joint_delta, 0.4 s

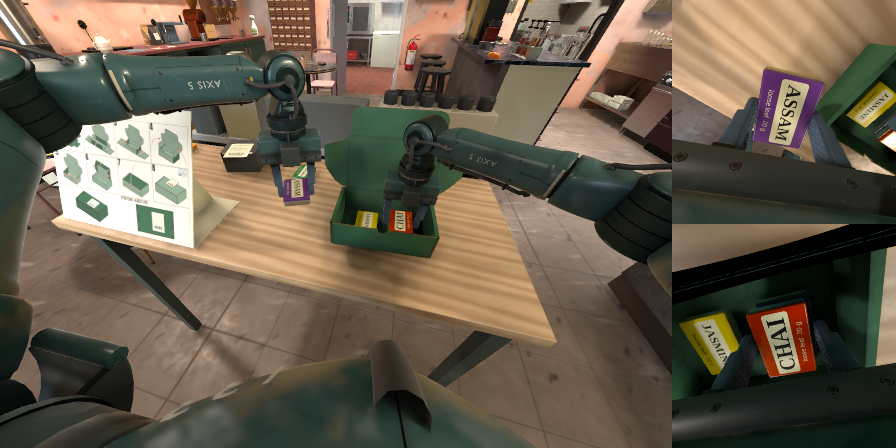R joints 90 16 -90 71 -90 89 -124, 544 -59 41, 0 2 -100, -2 -100 -2, 64. L joints 112 37 -105 91 -73 89 -109, 493 182 132, -1 0 -100, 34 -94 -1, 54. Torso joints 256. Base. Head 11 43. Camera 111 16 410, 72 14 -68, 20 -98 0

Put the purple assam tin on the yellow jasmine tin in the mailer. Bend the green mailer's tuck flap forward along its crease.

R556531528533531554536468 L471372509408508481437495 B500500500
